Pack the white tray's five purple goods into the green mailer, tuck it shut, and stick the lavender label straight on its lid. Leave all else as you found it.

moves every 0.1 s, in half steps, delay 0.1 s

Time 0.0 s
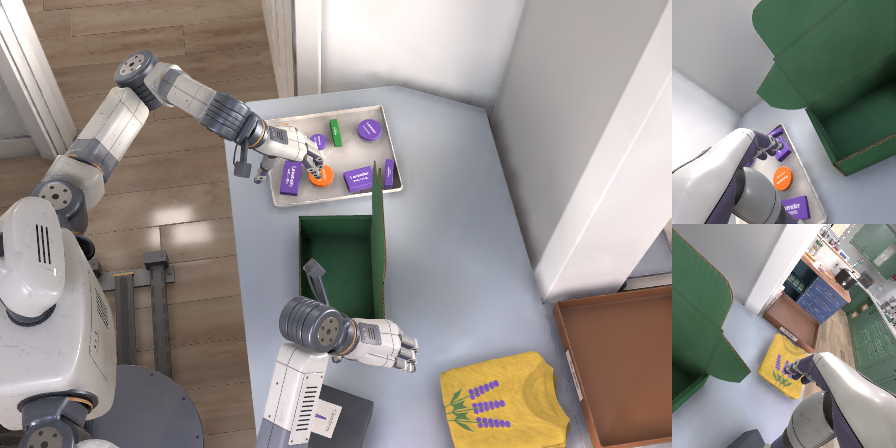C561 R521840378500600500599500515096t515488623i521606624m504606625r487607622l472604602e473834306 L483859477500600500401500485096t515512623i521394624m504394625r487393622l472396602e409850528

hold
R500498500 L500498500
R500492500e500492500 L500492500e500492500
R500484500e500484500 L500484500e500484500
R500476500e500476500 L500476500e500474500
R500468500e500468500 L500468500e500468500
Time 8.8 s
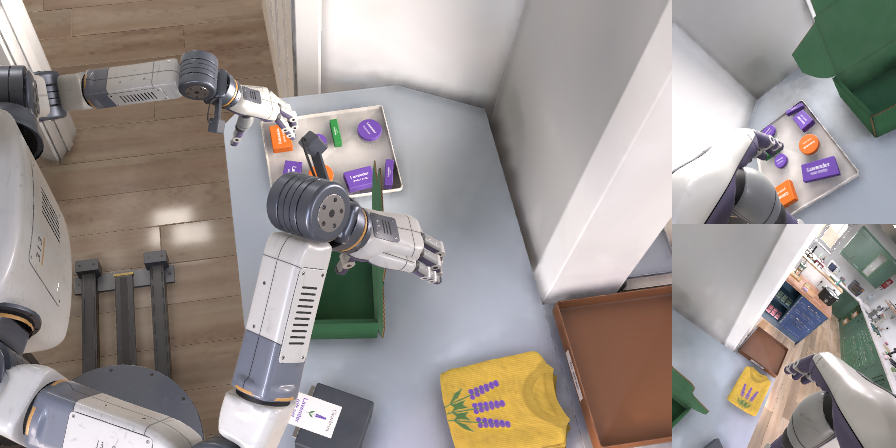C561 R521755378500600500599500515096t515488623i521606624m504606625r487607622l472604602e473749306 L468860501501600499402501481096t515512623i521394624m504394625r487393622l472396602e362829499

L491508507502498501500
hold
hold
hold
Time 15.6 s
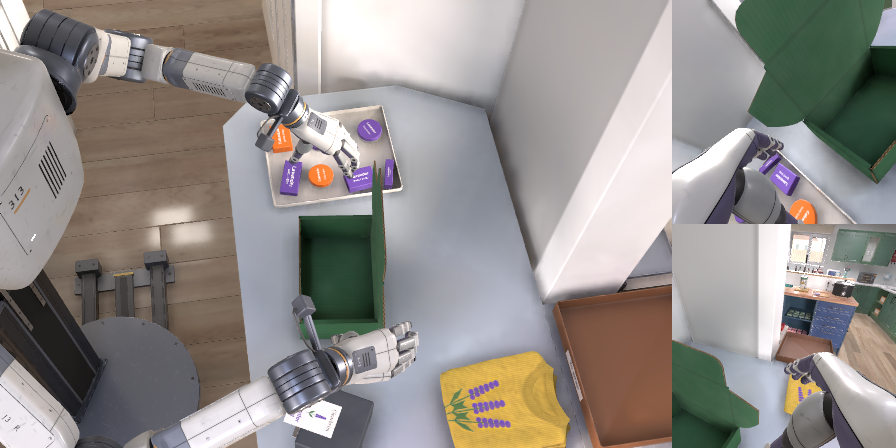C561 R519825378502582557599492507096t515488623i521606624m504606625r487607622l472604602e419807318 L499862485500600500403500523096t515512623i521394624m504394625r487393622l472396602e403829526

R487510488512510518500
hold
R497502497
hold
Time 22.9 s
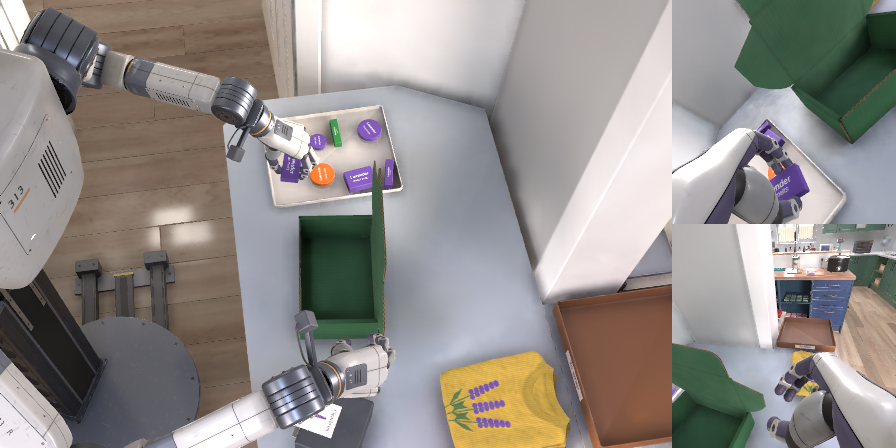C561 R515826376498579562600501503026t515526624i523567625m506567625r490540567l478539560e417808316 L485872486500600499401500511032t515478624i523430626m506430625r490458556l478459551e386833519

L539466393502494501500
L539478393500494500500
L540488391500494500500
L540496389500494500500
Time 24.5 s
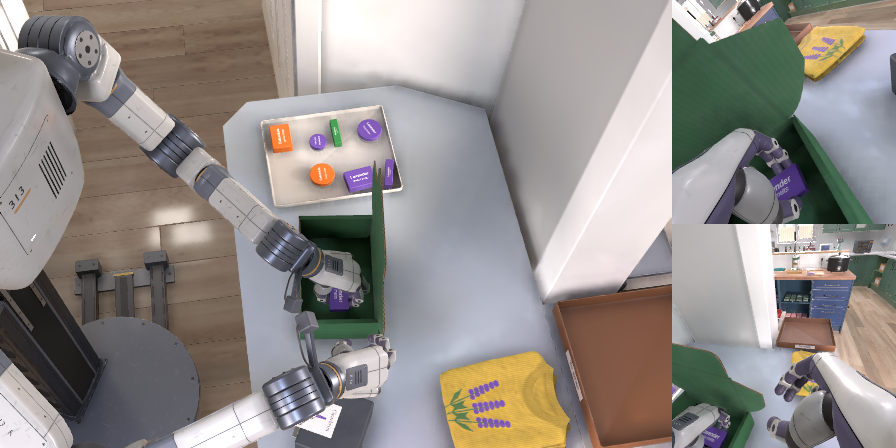C561 R515826376498579562600501503026t515526624i523567625m506567625r490540567l478539560e417808316 L508885421500600500400500498032t515478624i523430626m506430625r490458556l478458551e427841482

L500536500t500493499i500503499m500503499
Lt500499500i500501500m500501500
Lt500502500i500498500m500498500
Lt500504500i500496500m500496500
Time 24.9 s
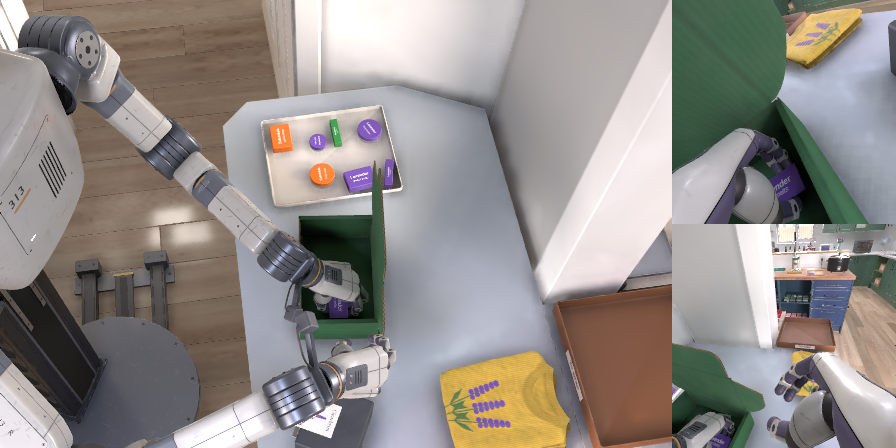C561 R515826376498579562600501503026t515526624i523567625m506567625r490540567l478539560e417808316 L508891420500600500400500498034t515479624i524429626m506430625r490458556l478458551e426842481

Lt500506500i500492500m500493500r500501502l500501501
Lt500506500m500494500r500503503l501502505
Lt500503500i500496500r500501506l500501504
Lr500501504l501502504
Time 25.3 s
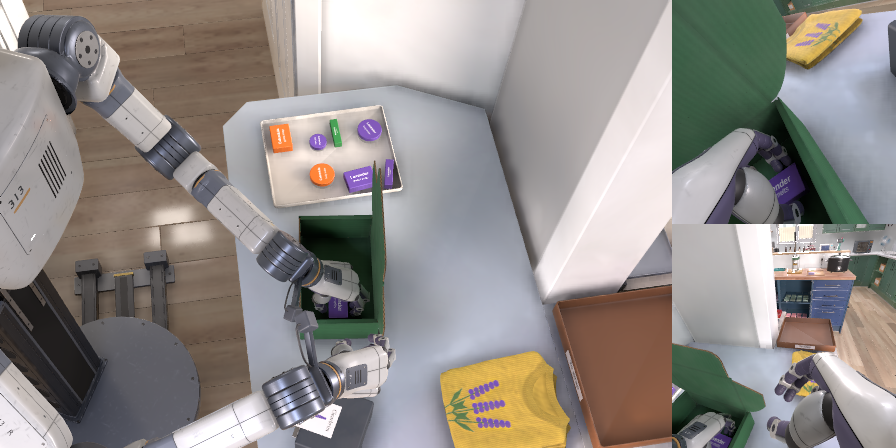C561 R515826376498579562600501503026t515526624i523567625m506567625r490540567l478539560e417808316 L508891421500600500400500498047t515485624i524422626m506423625r490460558l478460553e426842481

Lr500500503l501501504
Lr500500502l501501504
Lr500500502
Lr500500502
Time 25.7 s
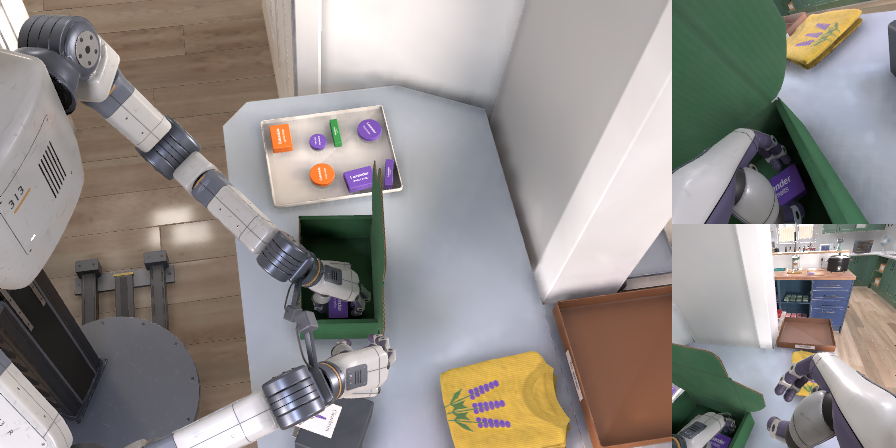C561 R515826376498579562600501503026t515526624i523567625m506567625r490540567l478539560e417808316 L508891421500600500400500498048t515485624i524422626m506422625r490460563l479461559e426842481

Lr500500502l500500501
Lr500500502
hold
L500496500r500500501
L500470500
L500440500
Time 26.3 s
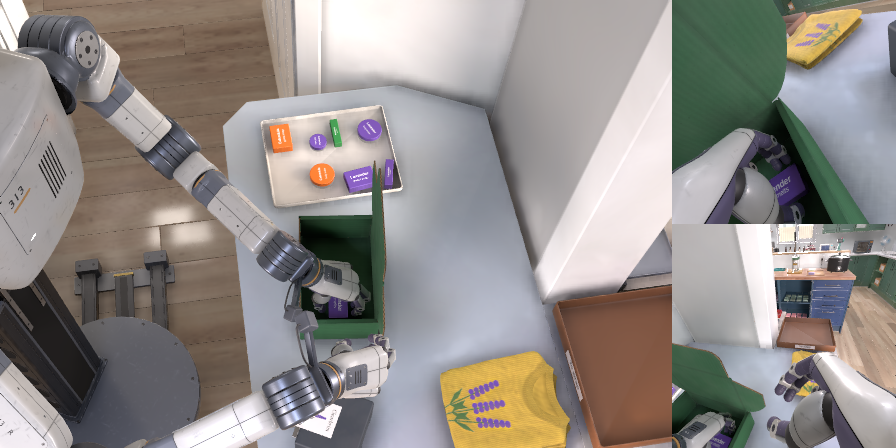C561 R515826376498579562600501503026t515526624i523567625m506567625r490540567l478539560e417808316 L508889421500600500400500498048t515485624i524422626m506422625r490460566l479461560e426842481

L500410500
L501398503t500506500i500494500m500494500
L501406520500496500500t500511500i500489500m500488500
L498428542502494501500i500490500e512492529
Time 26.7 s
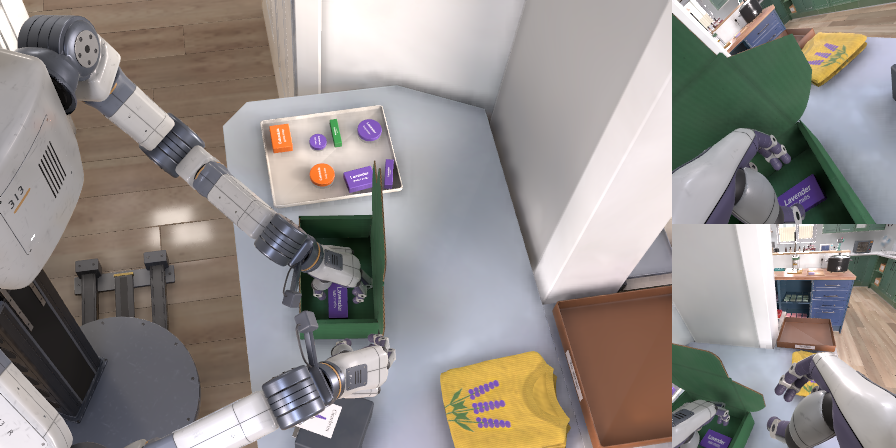C561 R515826376498579562600501503026t515526624i523567625m506567625r490540567l478539560e417808316 L508871422501600500400501497058t515490624i524416626m506416625r490460566l479461560e429840482

L496460574501492503500
L495484597499490502500
L495500614500488500500
L494500616500486500500
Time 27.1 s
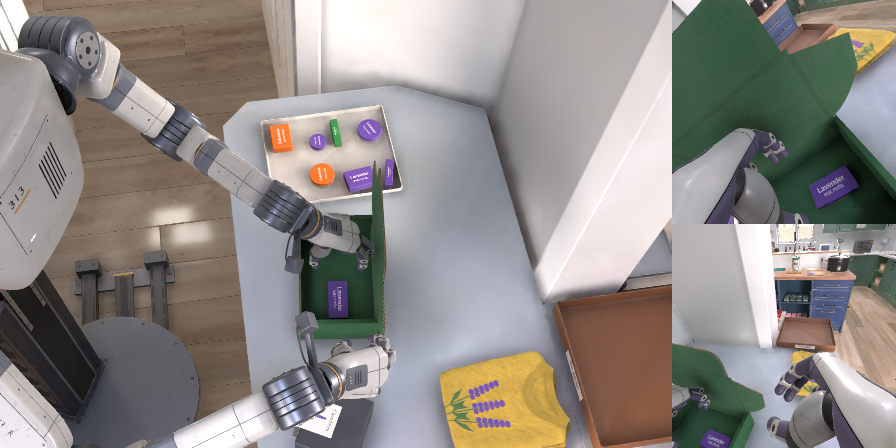C561 R515826376498579562600501503026t515526624i523567625m506567625r490540567l478539560e417808316 L508866439500600500400500491070t515496624i524411626m506410625r490460566l479461560e426840494

L495500614500486500500
L496500613500486500500e467482575
L495500614502488501500
L497500615500488500500
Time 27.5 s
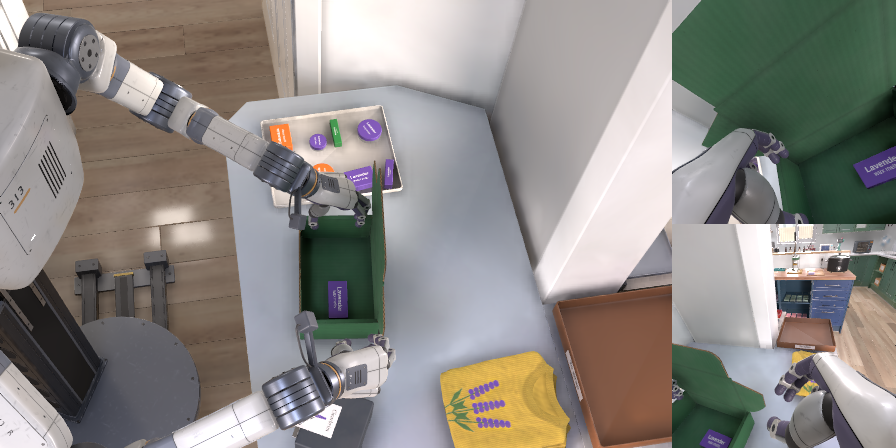C561 R515826376498579562600501503026t515526624i523567625m506567625r490540567l478539560e417808316 L507866461500600500402500482070t515496624i524411626m506410625r490460566l479461560e419836509

L503506611500488500500
L513512607500488500500
L528522596502490501500
L547530588502490501500
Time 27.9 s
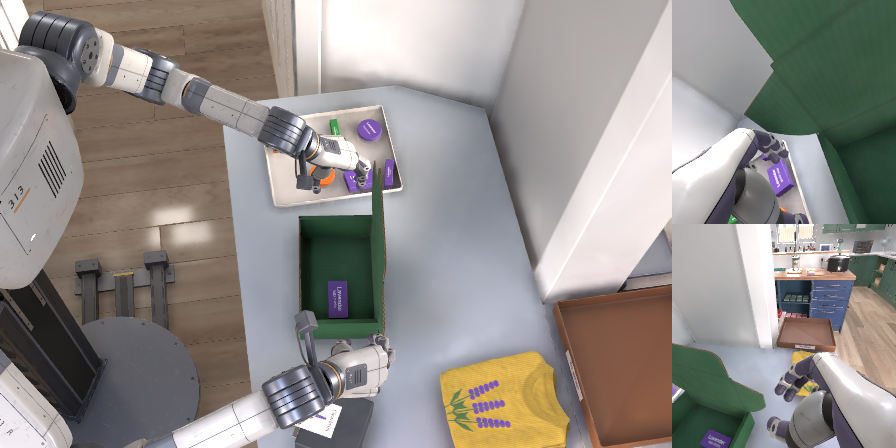C561 R515826376498579562600500503026t515526624i523567625m506567625r490540567l478539560e417808316 L509868482500600500403500474070t515496624i524411626m506410625r490460566l479461560e414832519

L562540581500490500500
L566542572500492500500
L544530546
L519512518501498498500
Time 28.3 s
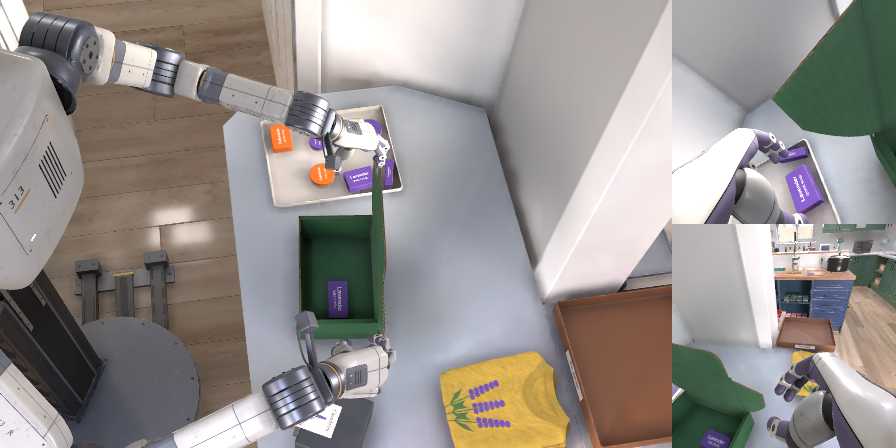C561 R515826376498579562600501503026t515526624i523567625m506567625r490540567l478539560e417808316 L520875496499600500405499470070t515496624i524411626m506410625r490460566l479461560e419830519

hold
hold
hold
L500500500
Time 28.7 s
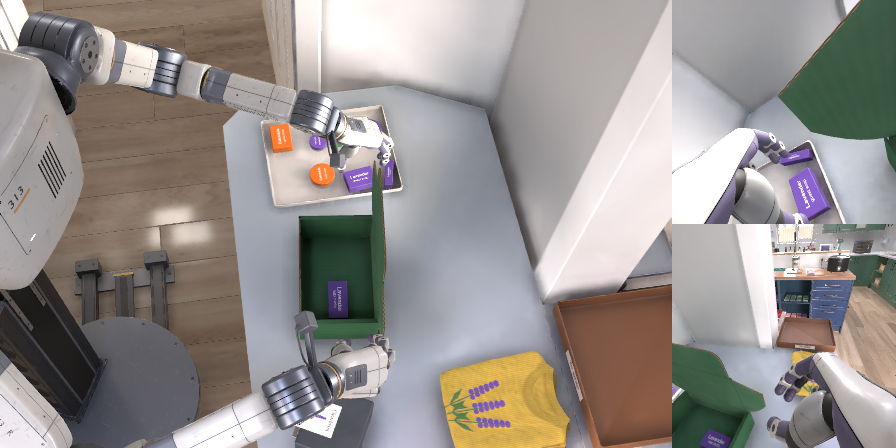C561 R515826376498579562600501503026t515526624i523567625m506567625r490540567l478539560e417808316 L520875496500600500405500469070t515496624i524411626m506410625r490460566l479461560e419831519

L500506500
L499532502
L499560502500502500500
L497572501
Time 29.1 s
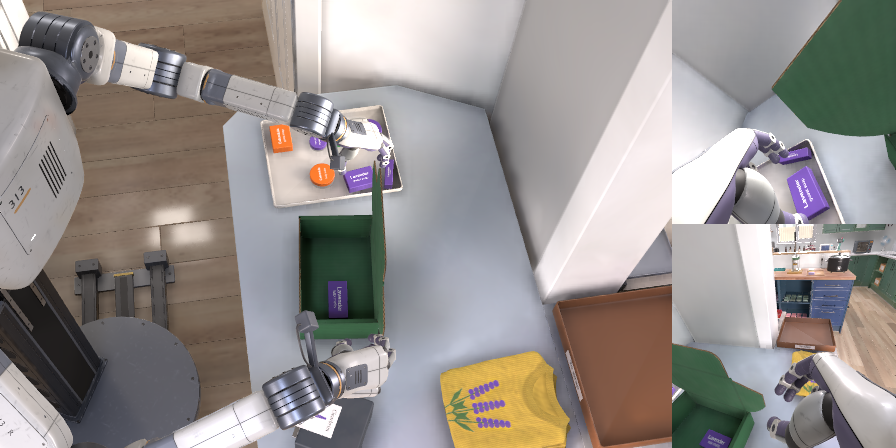C561 R515826376498579562600501503026t515526624i523567625m506567625r490540567l478539560e417808316 L520881496500600500405500470070t515496624i524411626m506410625r490460566l479461560e418832518

L500562500t500494500i500504500m500505500e498508488
L500544500
L502526501t500494500i500504500m500505500
L500512500t500495500i500504500m500505500
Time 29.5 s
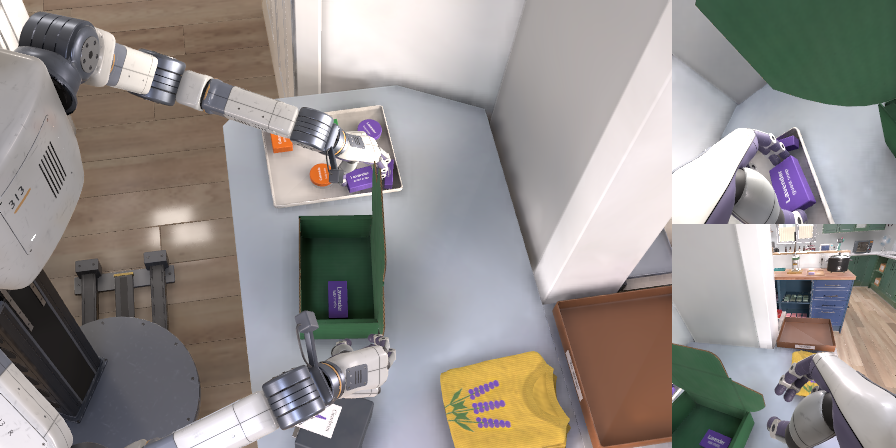C561 R515826376498579562600501503026t515526624i523567625m506567625r490540567l478539560e417808316 L520890496500600500405500470061t515491624i524414626m506415625r490460566l479461560e418833516

Lt500501500i500504500m500505500
L500504500t500501500i500504500m500500501
Lt500495500i500501500m500502500
Lt501487500i500502500m500503500r500500498l500499498
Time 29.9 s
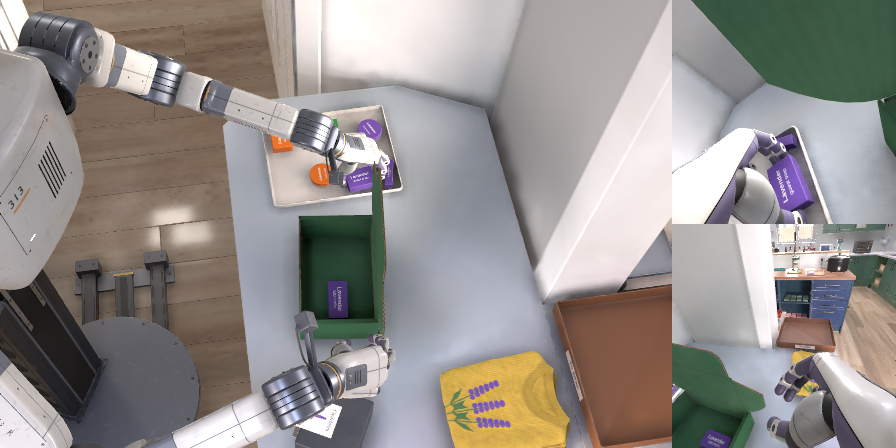C561 R515826376498579562600501503026t515526624i523567625m506567625r490540567l478539560e417808316 L520891496500600500405500470060t515492624i524417626m506416626r490460566l479461560e418833516

L499500502t501482499i500505500m500507499r500500497l501500497
L499496502t501484499l501499497
L502488501i499507499m500508498r500500497l501499497
L502464501r500500497
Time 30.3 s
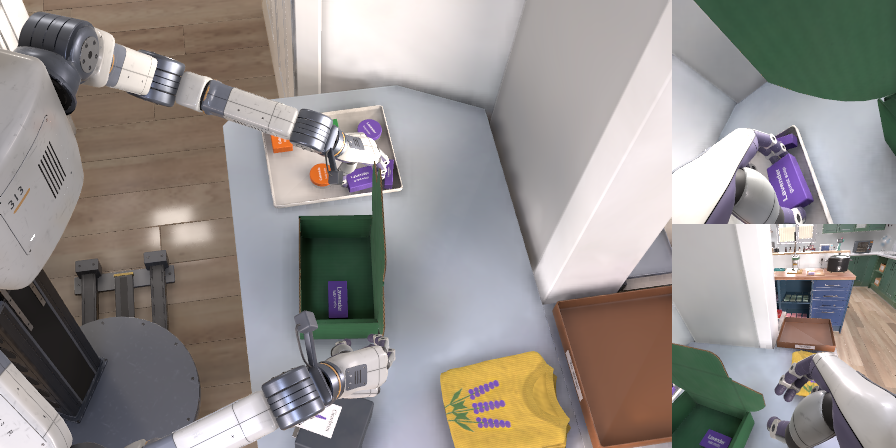C561 R515826376498579562600501503026t515526624i523567625m506567625r490540567l478539560e417808316 L520890496500600500405500470057t515489625i524416626m506416626r490460563l479460556e418833516

L500440500l500500498
L500426500t501485498r500500497l500500498
L498430499
L500454500r500499497l500499498
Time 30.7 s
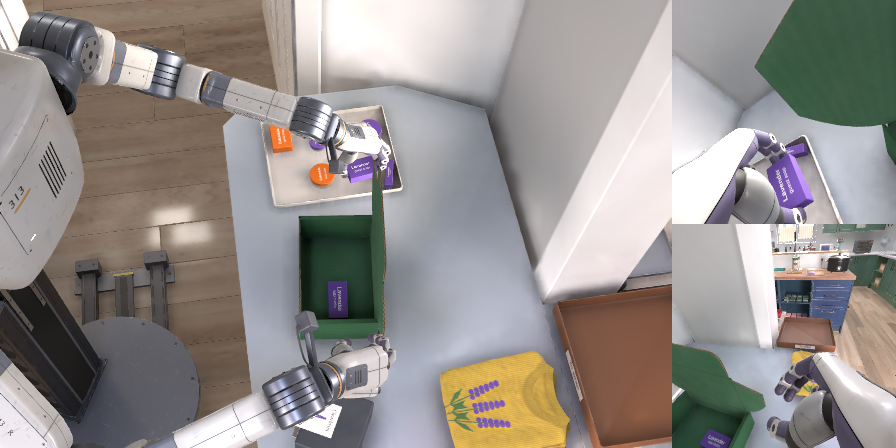C561 R515826376498579562600501503026t515526624i523567625m506567625r490540567l478539560e417808316 L520878496500600500405500470057t515489624i523417625m506417625r490460559l479460554e419831519

L500480500
hold
Lr499499499l500499498
hold
L485490483500504500500
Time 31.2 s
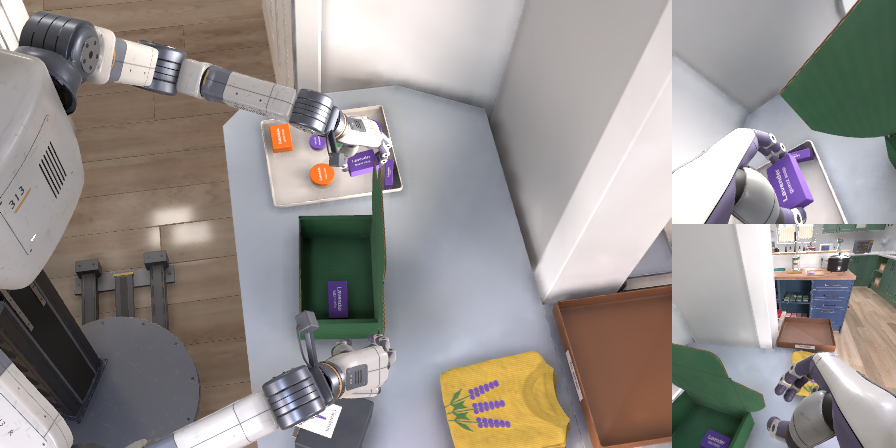C561 R515826376498579562600501503026t515526624i523567625m506567625r490540567l478539560e417808316 L520875496500600500405500470057t515489624i523417625m506417625r490459557l478459551e419830520

L457472452500510500500r500499499
L436458424500514500500
L434458411500516500500e478506500
L451466403500516500500e497510486
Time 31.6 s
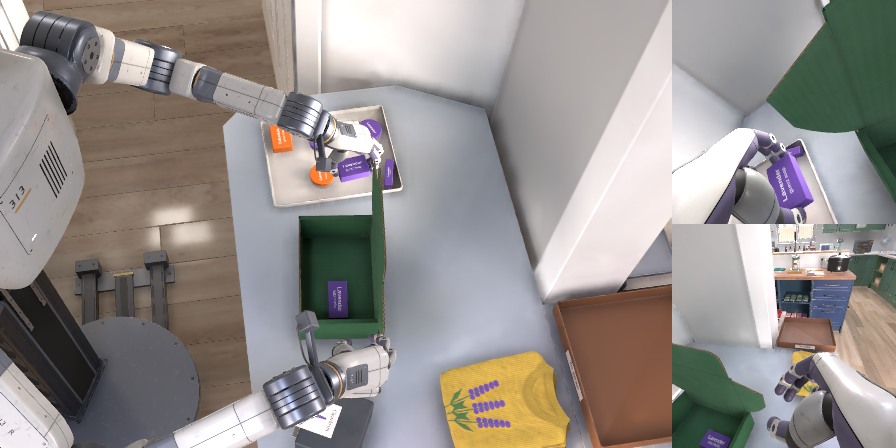C561 R515826376498579562600501503026t515526624i523567625m506567625r490540567l478539560e417808316 L512870487500600500403500476057t515489624i523417625m506417625r490458556l478458551e414831521

L472478392499518502500
L491490384499518502500
L502496378499518502500
L506502379500516500500
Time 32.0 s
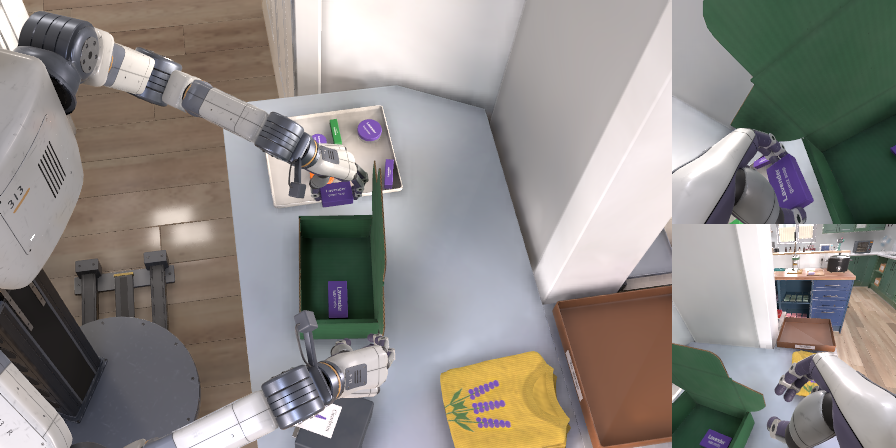C561 R515826376498579562600501503026t515526624i523567625m506567625r490540567l478539560e417808316 L507866466500600500401500488057t515489624i523417625m506417625r490458556l478458551e419835512

L507508386500514500500
L505532413500512500500
L503564449
L500590483
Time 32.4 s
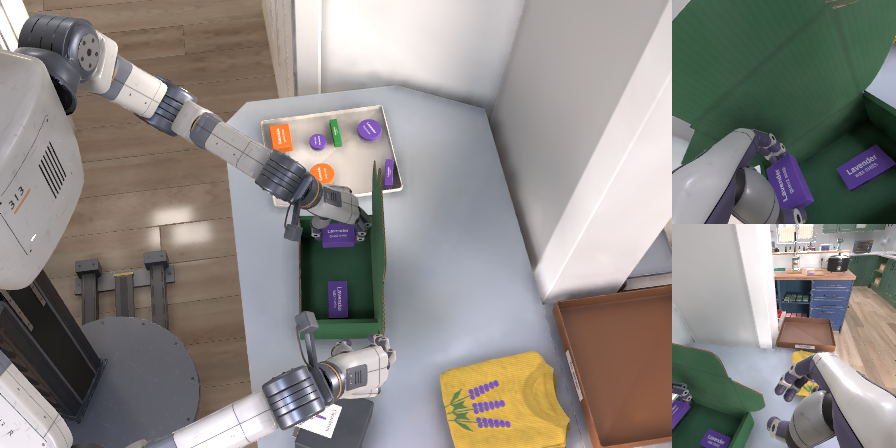C561 R515826376498579562600501503026t515526624i523567625m506567625r490540567l478539560e417808316 L508870446500600500400500497057t515489624i523417625m506417625r490458556l478458551e423839500

L499602497e480508492
L497592501
L499566502
L500538500t500492500i500503500m500504500
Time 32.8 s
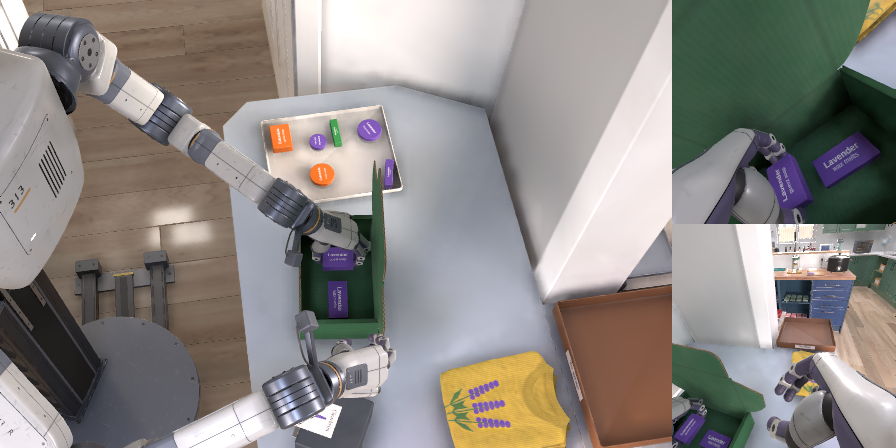C561 R515826376498579562600501503026t515526624i523567625m506567625r490540567l478539560e417808316 L508888445500600500400500497057t515489624i523417625m506417625r490458556l478458551e420840499

Lt501500500i500501500m500501500
Lt500502500i500498500m500498500
Lt500504500i500496500m500496500
Lt500507500i500493500m500493500r500501502l500501501
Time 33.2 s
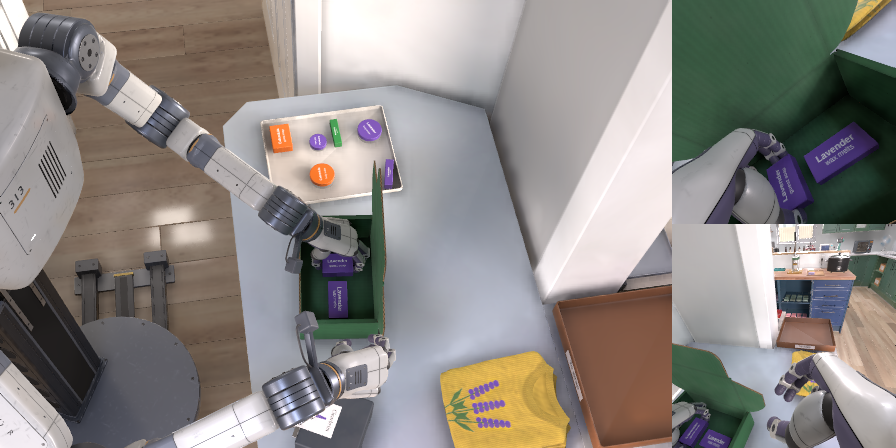C561 R515826376498579562600501503026t515526624i523567625m506567625r490540567l478539560e417808316 L508891445500600500400500497061t515491624i524415625m506415625r490458556l478458551e419840498

Lt500506500i500495500m500495500r500503503l501502505
Lt500503500r500501506l500501504
Lr500501504l501502504
Lr500500503l500501504
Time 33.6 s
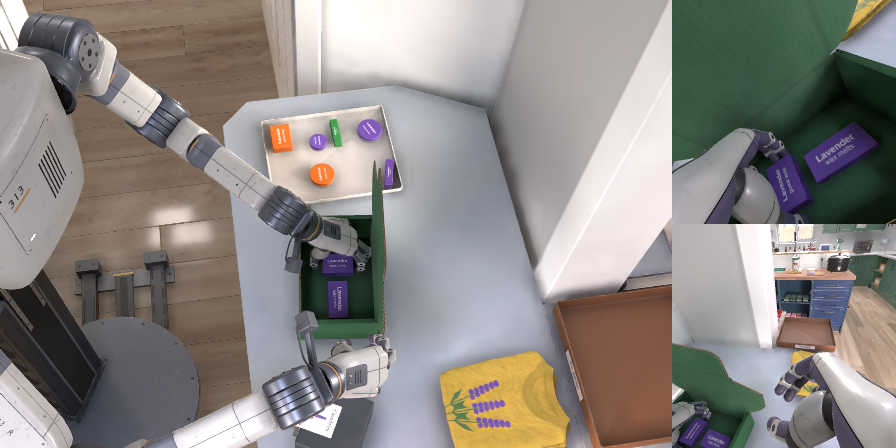C561 R515826376498579562600501503026t515526624i523567625m506567625r490540567l478539560e417808316 L508891445500600500400500497072t515497624i524410625m506410625r490460561l478460555e419840498

Lr500500502l501501504
Lr500500502l500500503
Lr500500502
Lr500500502l500500501
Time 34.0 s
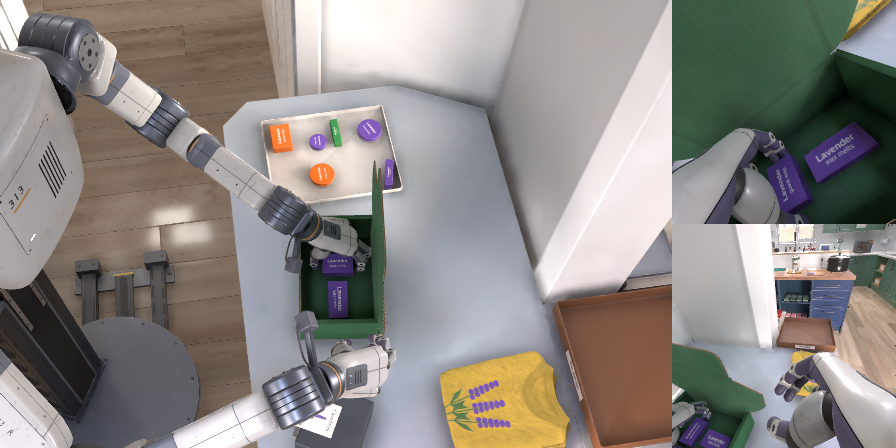C561 R515826376498579562600501503026t515526624i523567625m506567625r490540567l478539560e417808316 L508891445500600500400500497072t515497624i524410625m506410625r490460565l478461559e419840498

Lr500500502
hold
L500494500
L500470500
L500440500
L502410501
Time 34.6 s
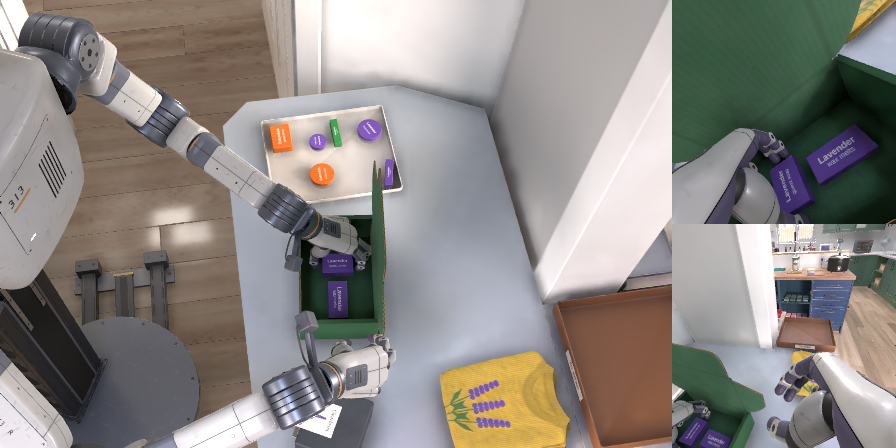C561 R515826376498579562600501503026t515526624i523567625m506567625r490540567l478539560e417808316 L508886445500600500400500497072t515497624i524410625m506410625r490460566l478461559e420840499

L500398504500502500500t500499500i500501500
L500406517500508500500t500494500i500504500m500503500l500500499
L498428536500514500500t500499500i500501500m500501500l501500500
L496460563501524503500t500494500i500504500m500504500e502464581
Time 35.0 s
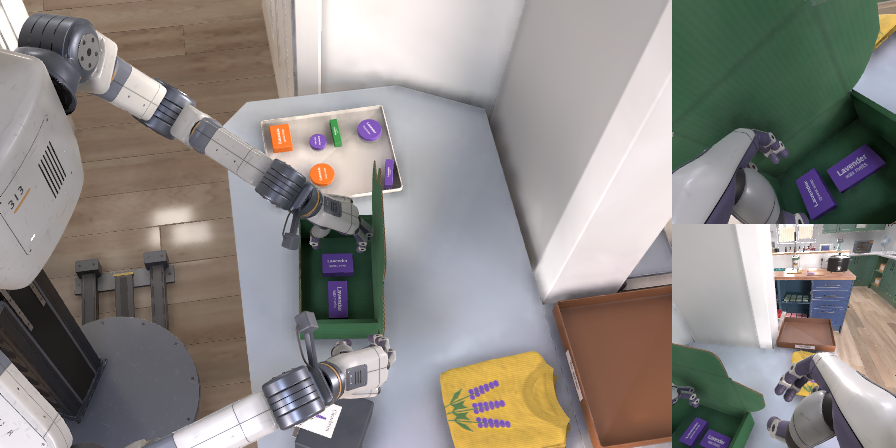C561 R515826376498579562600501503026t515526624i523567625m506567625r490540567l478539560e417808316 L508868448501600500400501502066t515494624i524412625m506411625r490460566l479461559e423837504

L494484584499534502500t500501500i500500501m500501500
L493498597500540500500i500500501
L493500598500540500500i500499500m500499500
L496502600500538500500
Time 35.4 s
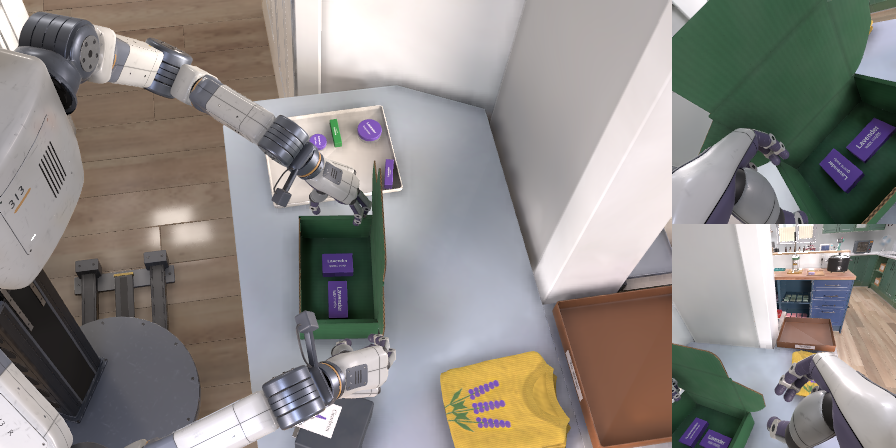C561 R515826376498579562600501503026t515526624i523567625m506567625r490540567l478539560e417808316 L506866465500600500404500526066t515494624i524412626m506413625r490460566l479461559e420826525

L502504598500536500500
L510508599500534500500
L520510601499532502500
L530514603497528501500
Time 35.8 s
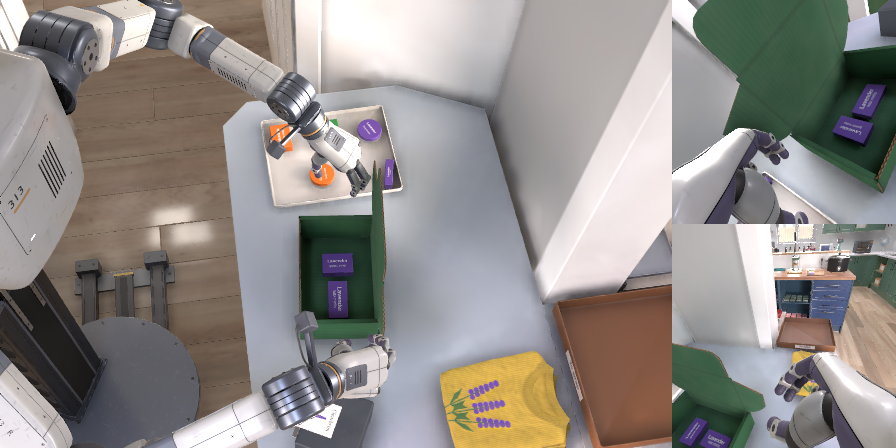C561 R515826376498579562600501503026t515526624i523567625m506567625r490540567l478539560e417808316 L508867484500600501412500548067t515494624i524412625m506412625r490460566l479461559e418811540

L538516604498526499500
L541518603500524500500
L543520601500522500500
L547522603500522500500
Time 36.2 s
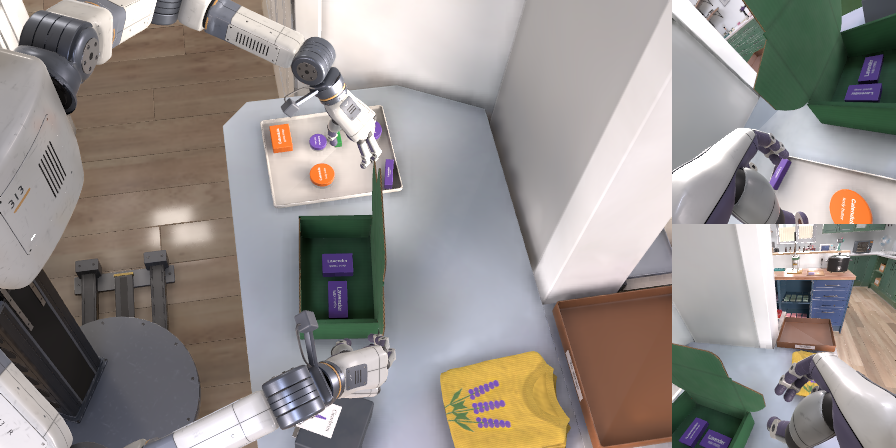C561 R515826376498579562600501503026t515526624i523567625m506567625r490540567l478539560e417808316 L516871505500600500421500562067t515494624i524412625m506412625r490460566l479461559e422804543

L547522603500524500500
L546520605501524498500
L541520596501522498500
L527514562500514500500
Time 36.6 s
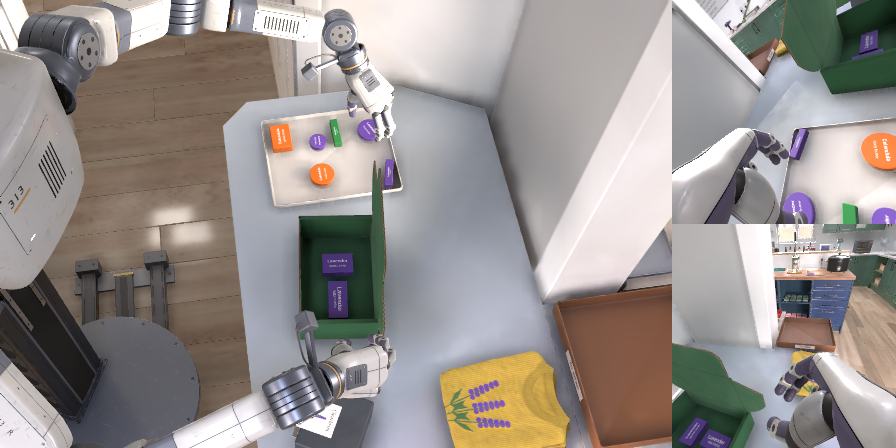C561 R515826376498579562600501503026t515526624i523567625m506567625r490540567l478539560e417808316 L525875524500600499431501573067t515494624i524412625m506412625r490460566l479461559e432807536

L511506526502508501500
L500502504
hold
hold
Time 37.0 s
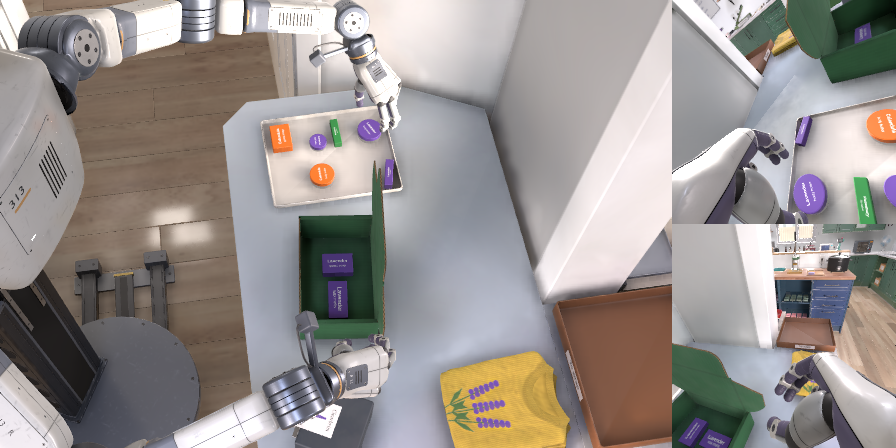C561 R515826376498579562600501503026t515526624i523567625m506567625r490540567l478539560e417808316 L526875527500600500434500575067t515494624i524412625m506412625r490460566l479461559e436807534

hold
hold
hold
L499500502
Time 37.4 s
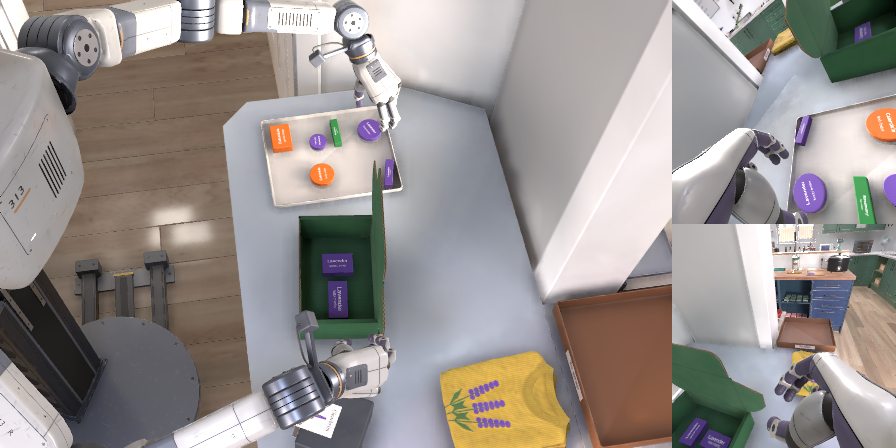C561 R515826376498579562600501503026t515526624i523567625m506567625r490540567l478539560e417808316 L526875528500600500434500575067t515494624i524412625m506412625r490460566l479461559e436807534

L499500502
hold
hold
L498532499
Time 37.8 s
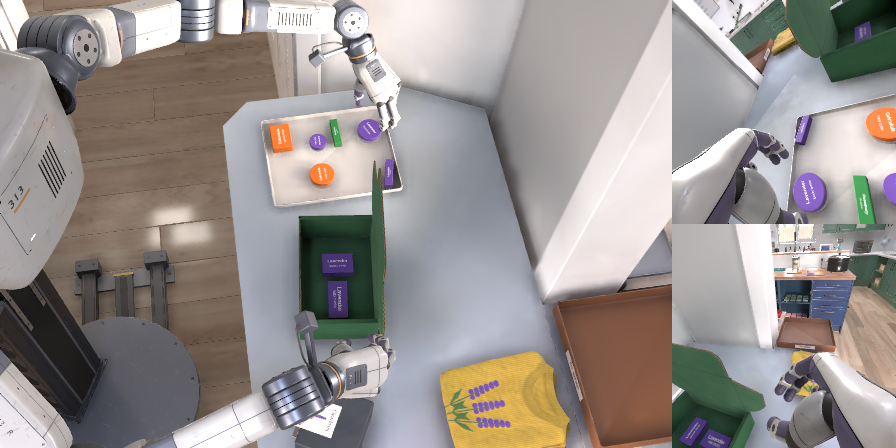C561 R515826376498579562600501503026t515526624i523567625m506567625r490540567l478539560e417808316 L526875528500600500434500575067t515494624i524412625m506412625r490460566l479461559e436807534

L496562499
L497576497
L498564499t500495500i500505500m500505500
L500544500
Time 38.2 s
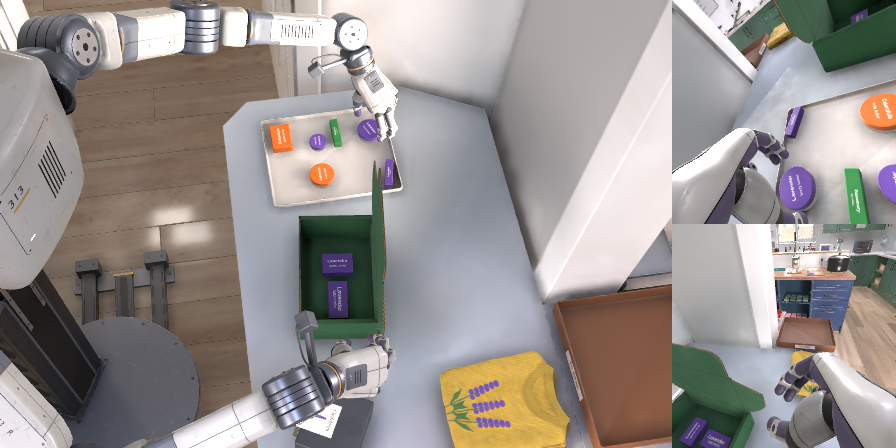C561 R515826376498579562600501503026t515526624i523567625m506567625r490540567l478539560e417808316 L526887528500600500434500575065t515494624i524413625m506413625r490460566l479461559e439812528

L498528499t500495500i500505500m500505500
L500512500t500496500i500505500m500505500
Lt500496500i500505500m500505500
Lt500496500i500505500m500505500
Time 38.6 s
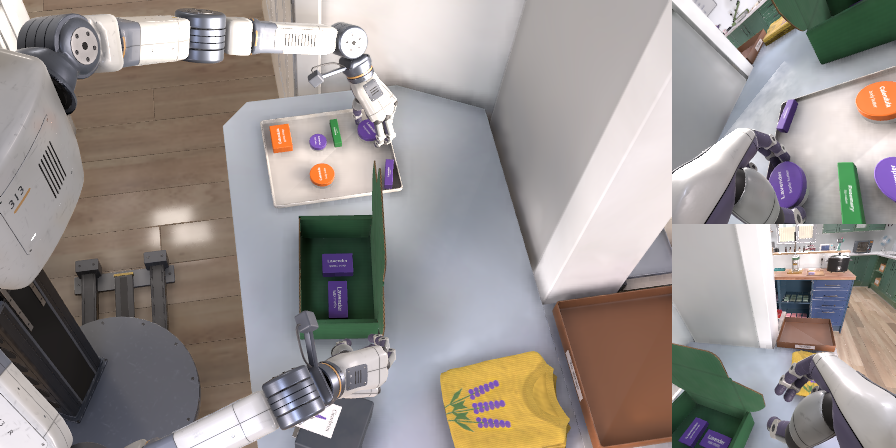C561 R515826376498579562600501503026t515526624i523567625m506567625r490540567l478539560e417808316 L526891528500600500434500575053t515488624i524420625m506420625r490460566l479461559e441813526

Lt500496500i500505500m500505500
Lt500501500i500505500m500505500
Lt500497500i500501500m500501500
L500496500t500491499i500502499m500502499r500499498l500500499
L500486500t501484498i499504499m500504499r500500497l500500497
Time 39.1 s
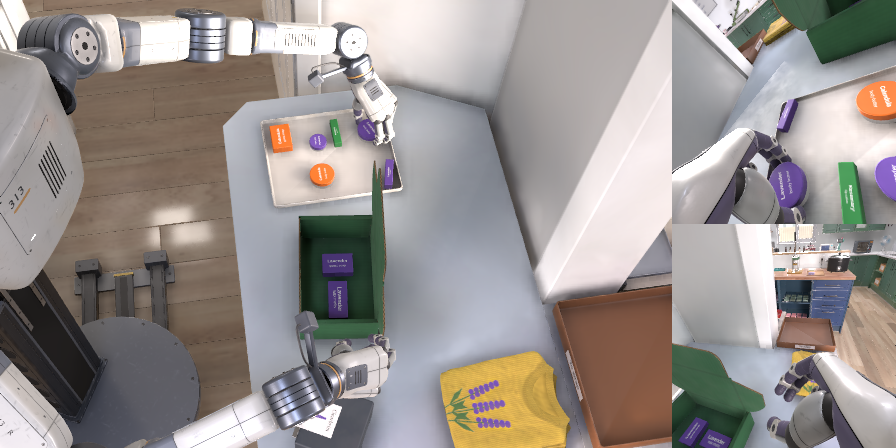C561 R515826376498579562600501503026t515526624i523567625m506567625r490540567l478539560e417808316 L526891528500600500434500575049t515488625i524424626m506423625r490460566l479461559e441813526

L500464500t501484498i499506499m500506498
L500442500t501485498i499508499m500508498r500500497l501500497
L500428500i499509499m500509498r500500497l501499497
L500428500
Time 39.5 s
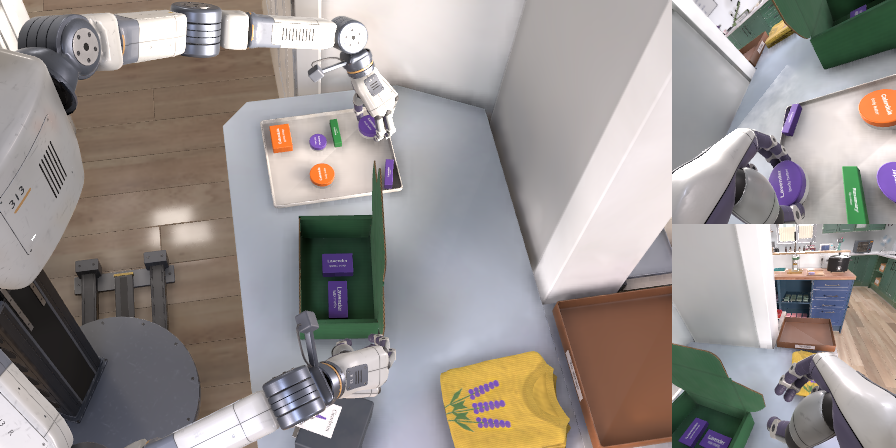C561 R515826376498579562600501503026t515526624i523567625m506567625r490540567l478539560e417808316 L526883528500600500434500575047t515485624i524423625m506422625r490460562l479461556e437810531

L500452500r500500497l500500498
Lt501485498m500508498l500500498
hold
Lr500499498l500499498
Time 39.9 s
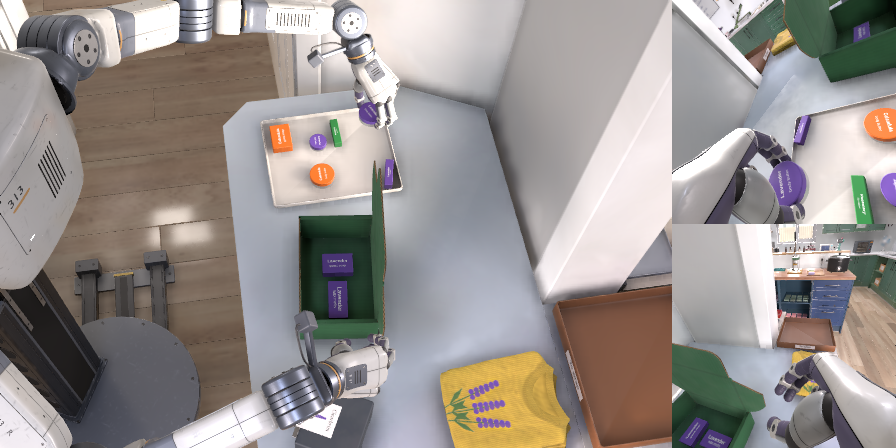C561 R515826376498579562600501503026t515526624i523567625m506567625r490540567l478539560e417808316 L526875528500600500434500575047t515485624i524424625m506423625r490460559l479460553e435808534

hold
L491494479500496500500
L474486442500490500500r499499499l500499499
L460480411500484500500
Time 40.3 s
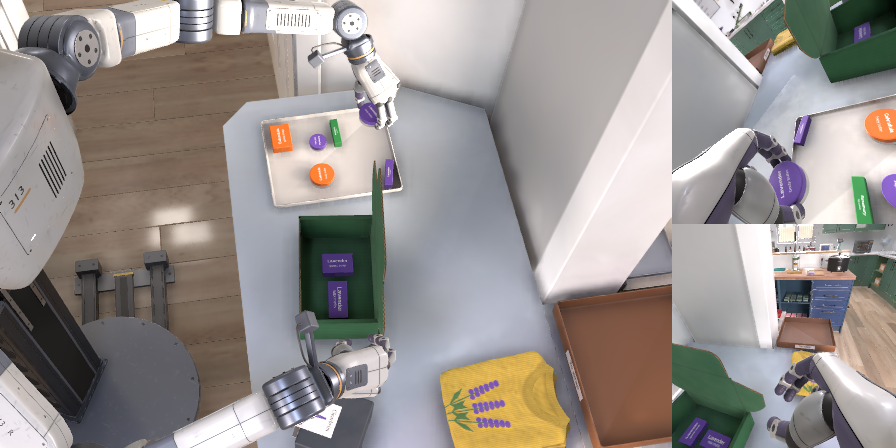C561 R515826376498579562600501503026t515526624i523567625m506567625r490540567l478539560e417808316 L525875525500600500433500574047t515485624i524424625m506423625r490459557l479459552e431808536

L455478393500484500500e445480540
L453478391498484499500r500498499
L453480391498484499500
L455480391497482501500
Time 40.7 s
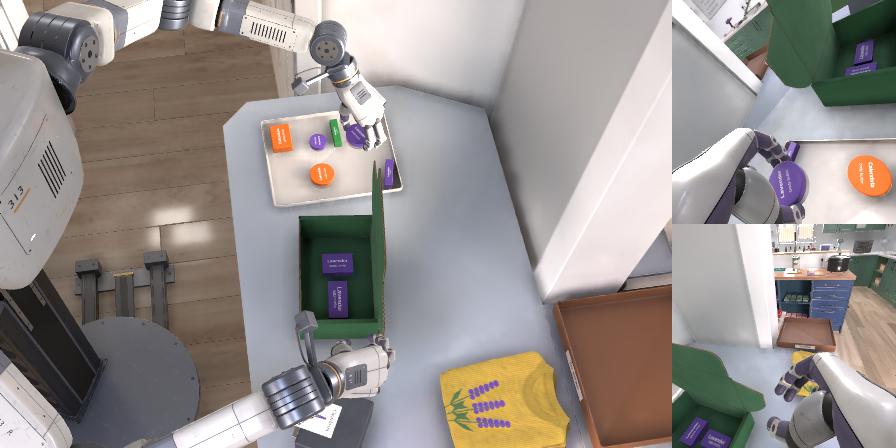C561 R515826376498579562600501503026t515526624i523567625m506567625r490540567l478539560e417808316 L516871506500600500425500566047t515485624i524424625m506423625r490458556l478459551e422804543

L459478393499480502500
L464482393499480502500
L469486390498478499500
L481490387498474499500
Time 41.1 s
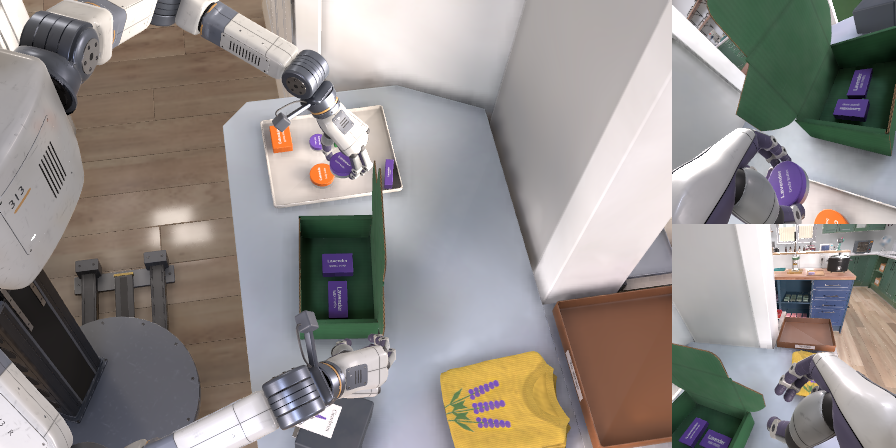C561 R515826376498579562600501503026t515526624i523567625m506567625r490540567l478539560e417808316 L508868485500600500417499556047t515485624i524424625m506423625r490457556l478459551e420808541

L492492387500472500500
L501496386500470500500
L505498386500468500500
L506498384500468500500
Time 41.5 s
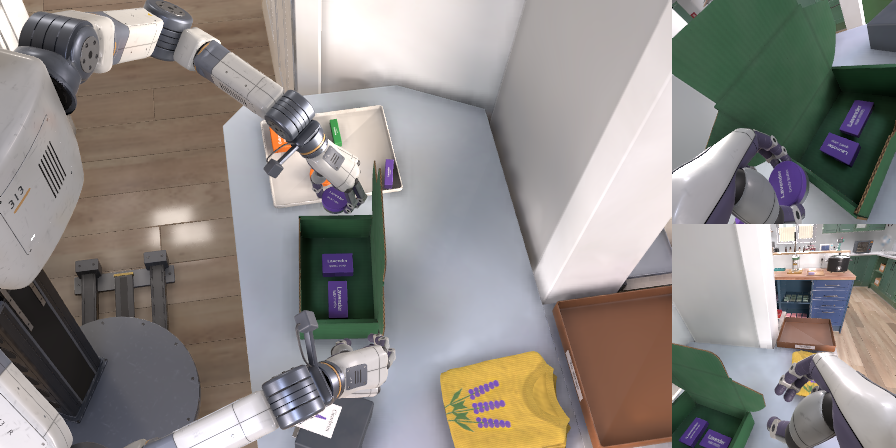C561 R515826376498579562600501503026t515526624i523567625m506567625r490540567l478539560e417808316 L506866463500600500408500539047t515485624i524424625m506423625r490457556l478459551e424824526

L506498384500468500500
L506500384500468500500
L506500384500466500500
L505502386500468500500
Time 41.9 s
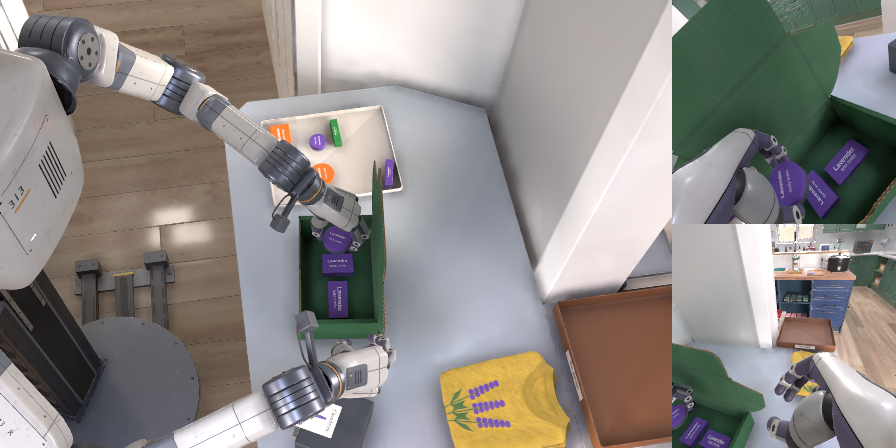C561 R515826376498579562600501503026t515526624i523567625m506567625r490540567l478539560e417808316 L507866440500600499402500518047t515485624i524424625m506423625r490457556l478459551e429836502

L504506389500470500500
L504524411501476498500
L503552445501484498500
L501578477
